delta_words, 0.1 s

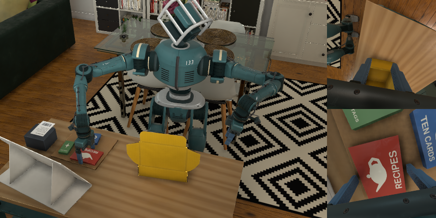R -371 1225 1330, -1 100 0, 34 0 94, 110. L 304 1041 1241, -27 96 5, -19 0 -98, 45. Base. Camera 1252, 1 58 82, 100 -1 0

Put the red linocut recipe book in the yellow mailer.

R down 5 tipaway 0 L down 1 tipaway 0 B500500500
